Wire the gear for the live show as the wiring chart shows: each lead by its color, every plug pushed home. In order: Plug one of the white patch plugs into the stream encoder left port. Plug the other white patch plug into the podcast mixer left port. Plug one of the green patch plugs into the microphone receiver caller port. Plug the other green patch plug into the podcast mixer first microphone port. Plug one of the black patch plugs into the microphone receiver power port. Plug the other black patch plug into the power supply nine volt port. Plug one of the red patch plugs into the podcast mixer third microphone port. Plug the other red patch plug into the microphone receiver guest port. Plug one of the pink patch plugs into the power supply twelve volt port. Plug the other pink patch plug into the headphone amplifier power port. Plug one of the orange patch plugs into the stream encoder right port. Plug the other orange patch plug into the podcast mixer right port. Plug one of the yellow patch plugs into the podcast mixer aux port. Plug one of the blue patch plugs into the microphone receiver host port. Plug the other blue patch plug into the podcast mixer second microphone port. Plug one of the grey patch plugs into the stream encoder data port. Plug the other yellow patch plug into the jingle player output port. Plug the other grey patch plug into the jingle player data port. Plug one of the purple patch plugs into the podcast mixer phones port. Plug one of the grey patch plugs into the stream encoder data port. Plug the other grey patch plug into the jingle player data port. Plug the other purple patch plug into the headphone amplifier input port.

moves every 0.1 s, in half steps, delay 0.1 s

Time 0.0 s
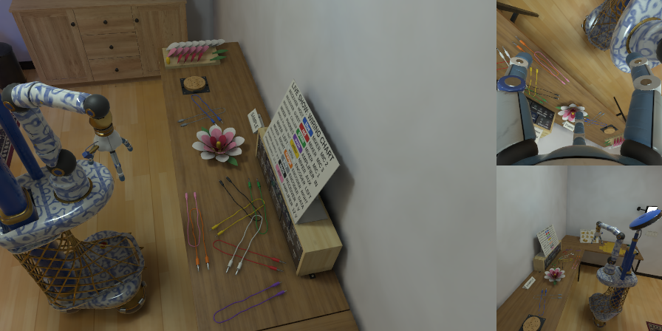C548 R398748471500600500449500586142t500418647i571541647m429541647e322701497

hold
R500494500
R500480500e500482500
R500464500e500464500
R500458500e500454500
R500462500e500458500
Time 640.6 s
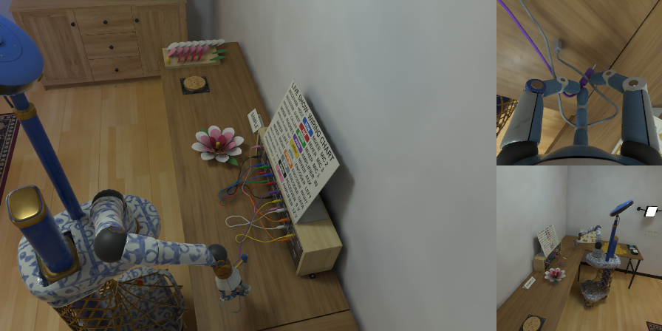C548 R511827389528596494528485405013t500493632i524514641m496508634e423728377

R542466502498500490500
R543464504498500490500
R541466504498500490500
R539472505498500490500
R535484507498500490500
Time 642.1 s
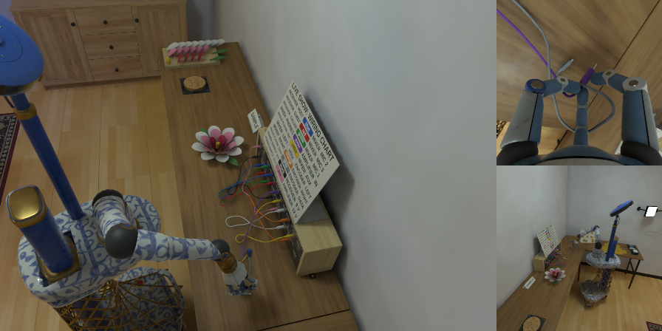C548 R515833396536593492527482406013t500493632i524514641m497508634e429729380

R470528517500500504500e502502499
R471528519500500504500
R471530519502500504500
R469528519502500504500
R469526519502500504500
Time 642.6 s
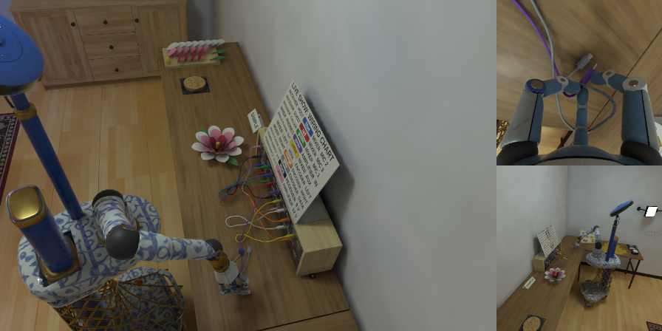C548 R507841401533594493528483405013t500493632i524514641m497508634e429729380

R471526519
R471524519502500504500
R472520521
R472516521e500506496
R471516519499500503500e500508496
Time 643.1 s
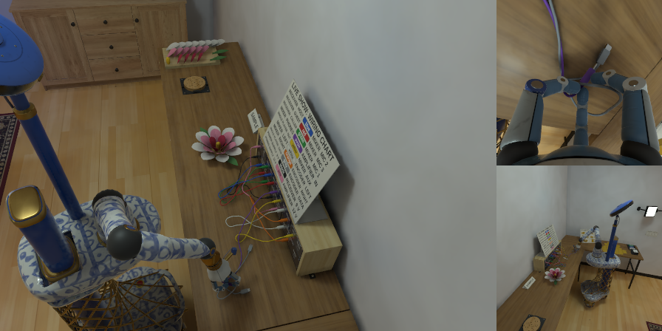C548 R500847406531595493528484405013t500493632i524514641m497508634e430730379

R471516519500500504500e503506497
R474514520e504506498
R475512519501500502500
R477512516501500502500
R486508508
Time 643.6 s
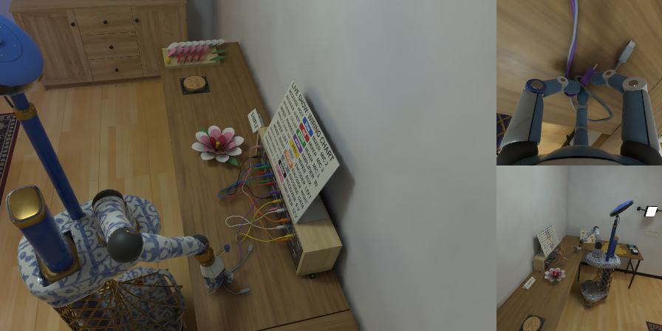C548 R493850410529595493528485405013t500493632i524514641m497508634e431732378

R495504504501500502500
hold
hold
hold
R500504500t500493500i492495492m495498497
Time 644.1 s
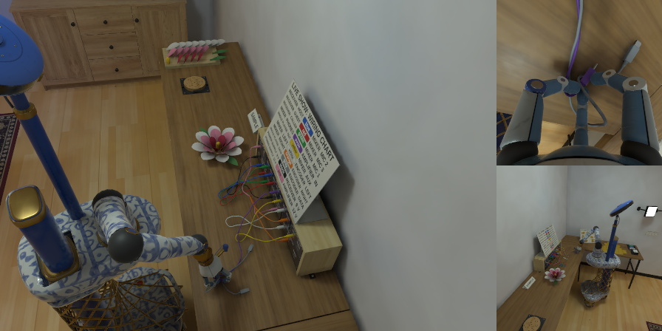C548 R492851411528596494528485405013t500493632i524514641m497508634e431732379

R500508500t500480500i497498492m479505498
R500508500t500473500i503501494m472511497
R500506500t500476502i511506501m474511502
R500504500t500487507i515508509m483509510
Rt500488514i512507511m488507515
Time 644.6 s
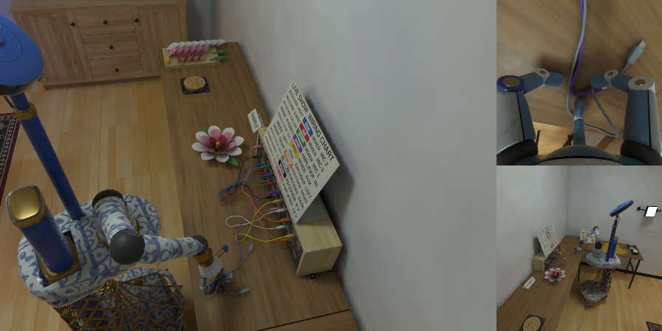C548 R492852411528596494528485405055t500463635i529516637m467518635e432733378

Ri511506509
R500500500i506504505
Rt500494502m495503504
Rt500493500m494504503
R502510499t500491500m493505503
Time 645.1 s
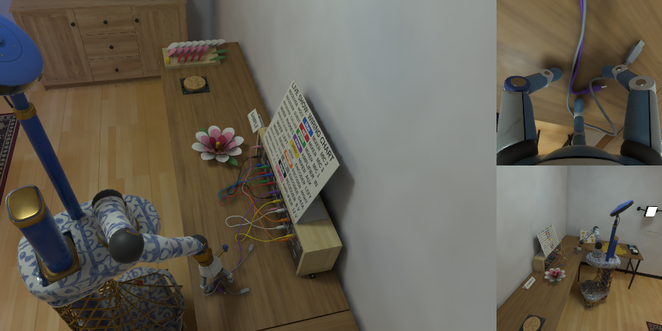C548 R492851411528596494528485405068t500459645i540523646m465520645e431732379

Rt500493500m492505503
Rt500494501m491506503
Rt500494501m490506503
Rm489507503
R501508497t500495502m488508503
R501506497t500495502
R501506497m487509502
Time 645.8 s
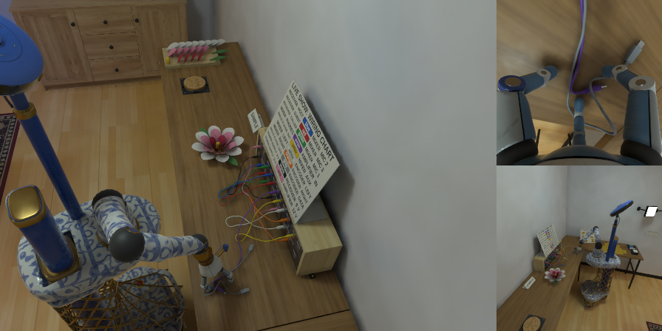C548 R492851411528596493528485405072t500454646i540523646m464521647e432732379

R501502497m486508501
R501498497t500497501m486508501
R502492499
R500484500t500504500i495497500m505496499
R500478500t500512498i487492498m521487496e486484502
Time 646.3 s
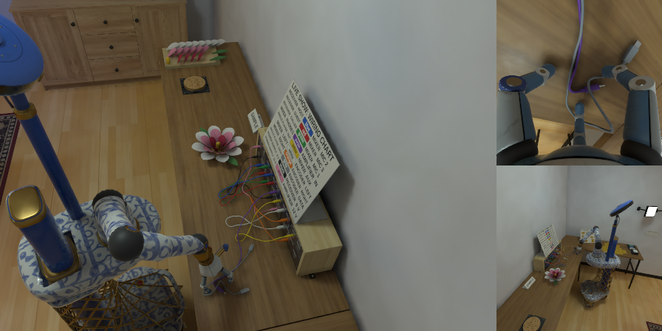C548 R492849411528596493528485405082t500452647i539523646m453527648e431730380

R500474500t500518497i479488495m529483493e484482504
R500468500t500499500i505502501m495502500e484476509
R500464500t500493501i511506502m490505502
R500460500t500490501m487507502
R500456500
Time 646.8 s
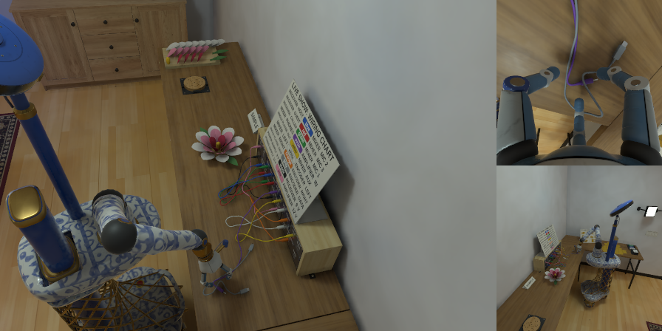C548 R492840411528596494528485405071t500456646i537521647m462522647e426723382

R500454500
R500454500i501501500e473472513
R501462502e477480507
R500472500
R500486500
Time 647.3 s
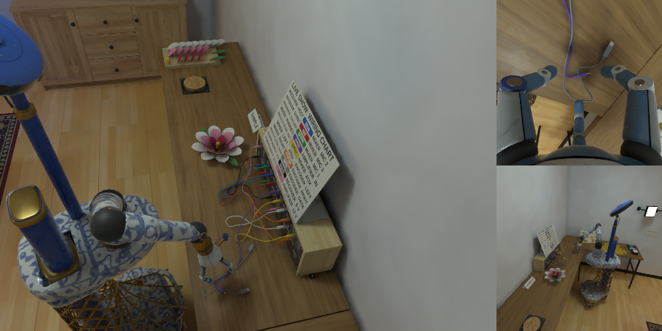C548 R492830411528596494529485405074t500454646i539522647m461522646e420716386

R500496500
hold
hold
R507504495498494496500t500505496i495497494m505497495
R513508490499488492500t500510492i490494488m510495489
R521514483497480488500t500512488i489494487m511494487
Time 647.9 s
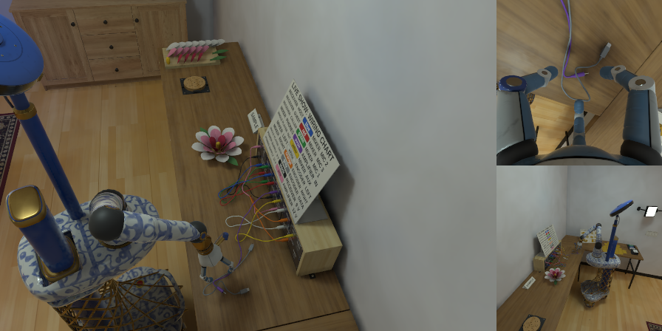C548 R493830410531595494532484407062t500460642i533519641m466519641e420716385

R527518478498474486500t500510494i498499499m503499499
R532520473499472483500t500505499i495497500m505497500
R534522473500470480500t500497501i498499497m502499497e488540462
R534522473500468480500t500498498i498499495m501499495e487544460
R534522473500468480500t500501495m500500496e487544464
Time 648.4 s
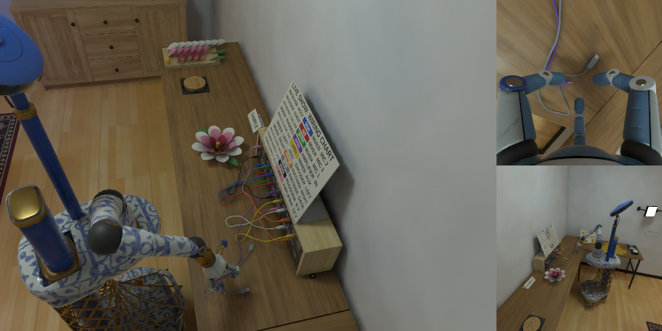C548 R503836403546589505554477419047t500467635i526515633m473516633e418725377

R531520472501472482500t500505495i497498497m503498497e493538473
R529518477504474483500t500508495i491495495m509495495e499528481
R523514482504480488500t500500501i499499500m501499500e504518488
R516508487503486492500t500498502i503502502m497502502e503514492
R508502492e500508496
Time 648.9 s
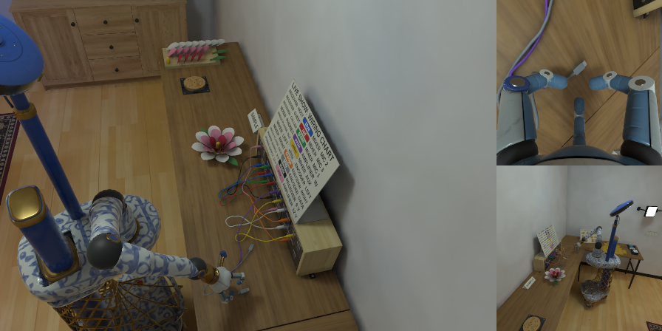C548 R509840399553583517565472430041t500470633i524514632m475514632e418732373

R503500497501498497500t500499500e500502500
R500500500499500498500
Ri501500500e500500500
hold
hold
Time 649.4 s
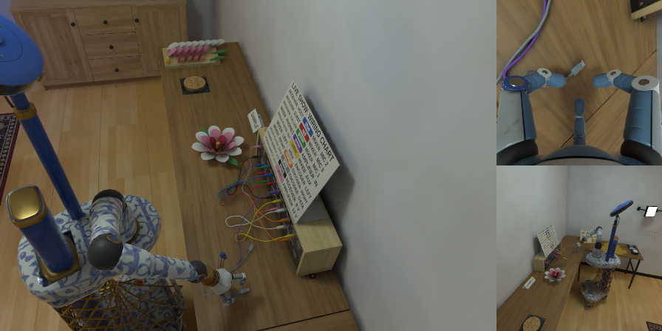C548 R509840399554582517565472430044t500470633i526515633m474515633e418732373

R505504502t500501500i498499500m502498500
R512510504t500506500i496498500m504497500
R514514503t500508500i496498500m504497500
R512514502t500505500i496498500m505498500
R512514502t500503500i496498500m504498500
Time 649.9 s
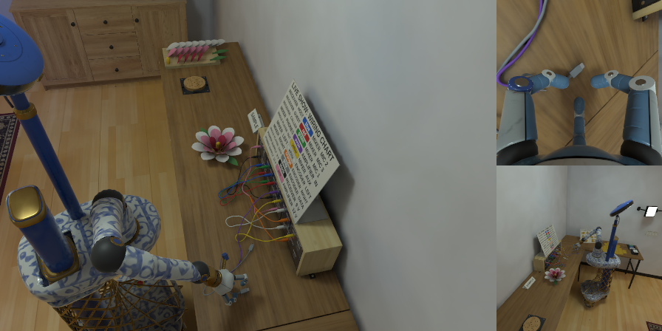C548 R512843399554582517565472430034t500476633i522513633m478512633e421735372

R512514502t500500499i497498498m503498498
R510514504t500499500i499499500m502499500
R508514503t500500499i497498499m503498499
R507512501t500505497i493496496m508496496
R506512500t500501500i499500500m501500500
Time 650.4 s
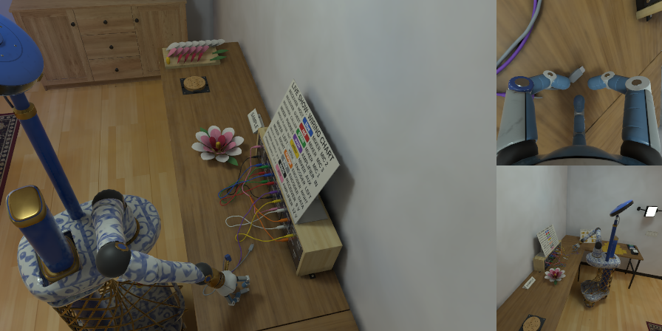C548 R514846400554582517565472430025t500478631i517510631m483510631e423739371

R504514500t500504499i496498498m504498498
R503514501t500499502i503502503m496502503
R500514500m496502502
R500514500
R500514500
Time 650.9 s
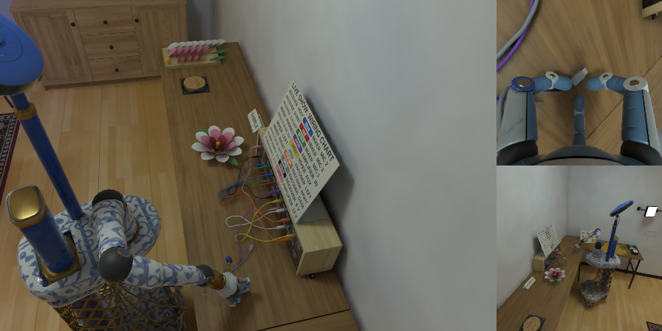C548 R515850400554582517565471430026t500479632i518511632m482511632e424744369

R500512500
R500508500
hold
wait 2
R500502500
R500504500
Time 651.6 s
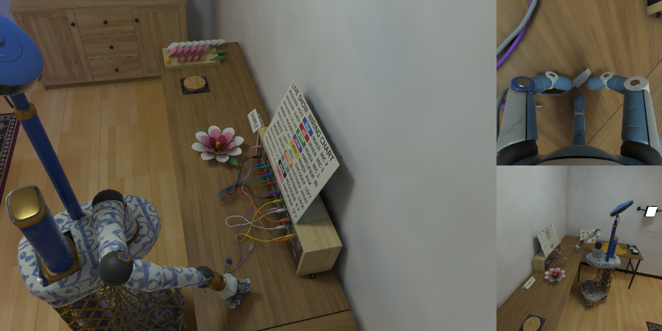C548 R515852400554582517565471430027t500479632i519511633m481511632e424746368

R500508500
R500510500
R500510500
R500508500
R500508500
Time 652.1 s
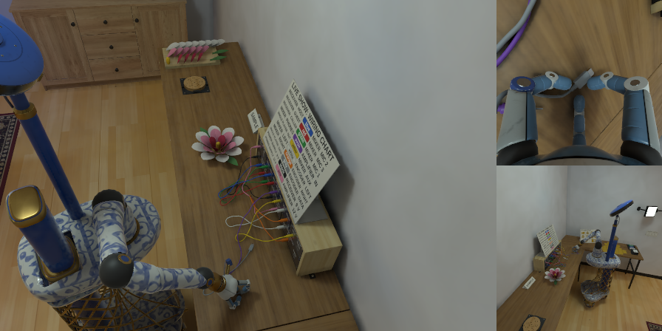C548 R515854400554582517565471430027t500479632i519511633m481511632e424748367

R500500500
Rt500498501
hold
Rt500498501
hold
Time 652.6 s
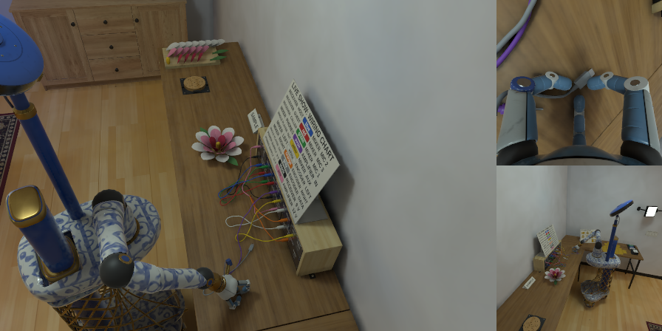C548 R515854400554582517565472430027t500479632i519511633m481511632e424748368

hold
R500502500t500504501i496497500m504498500
R500506500
R502508499t500505500i496497500m504497500
R503508497t500504500i495498500m504497500
R503508497t500504500i495498500m504497500
R503508497t500504500i495498500m504497500
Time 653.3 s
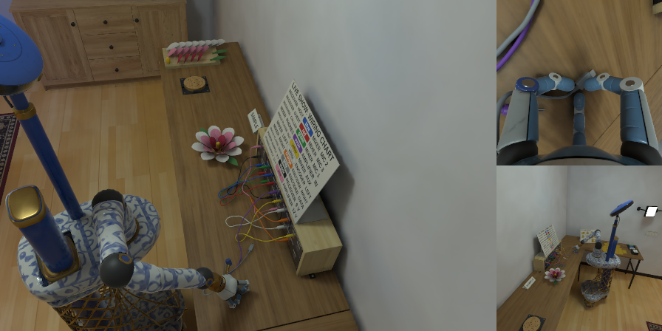C548 R514855400554582517565472430015t500484632i513508633m486508632e425748368

R503510497t500504500i496497500m504497500
Rt500504500i496497500m504497500
Rt500504501i496497500m504497501
Rt500499501i499500500m500499500
R504508498500500500500t500502498i494497496m504497496
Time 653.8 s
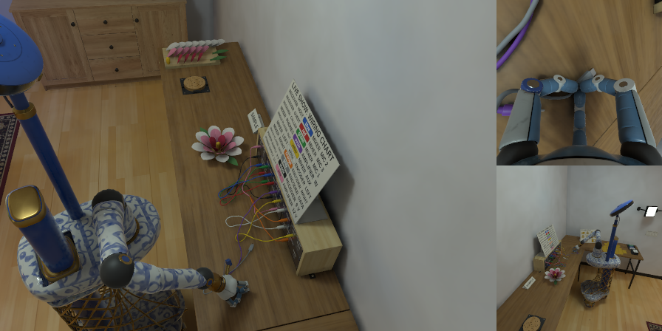C548 R514855400554582517565472430005t500489633i509505634m491506633e424748367

R504508498
R502504499
R502498499t500503497i496498498
R501490497t500504497i496498498m505496496
R502482499t500505497
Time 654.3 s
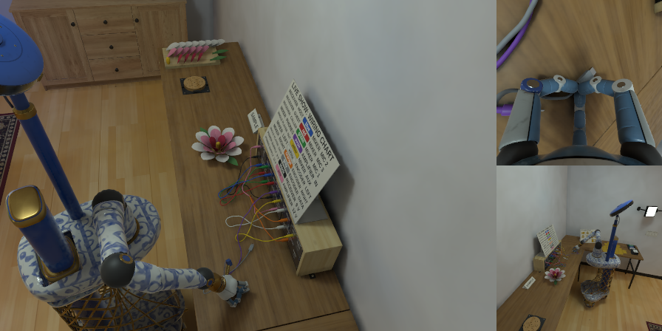C548 R515855400554583517566472430002t500489632i506503630m492506632e425747368

R500474500i496498498m506495495
R500468500t500506497m507494495e499464513
R500458500i494497496m508494494e497454519
R502450499t500507496i493496495m509494493e491454519
R501442502e479462511
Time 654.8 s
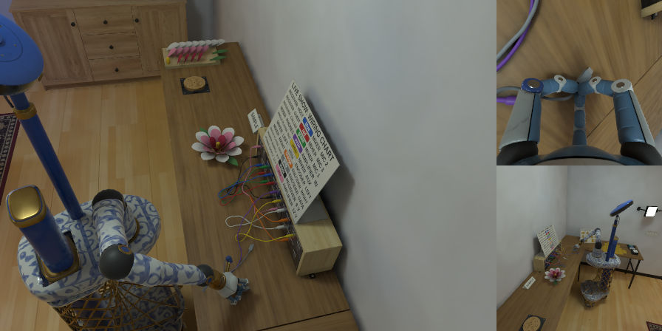C548 R515846400554583517565472430001t500490632i505503630m492506632e424737372

R501438502e471472503
R500440500e467478499
R500448500t500508495i492495494m511493492e471486497
R500462500500500500500t500509494i490495493m512492490e477492497
R500476500t500507495i493496495m510493493e486498497
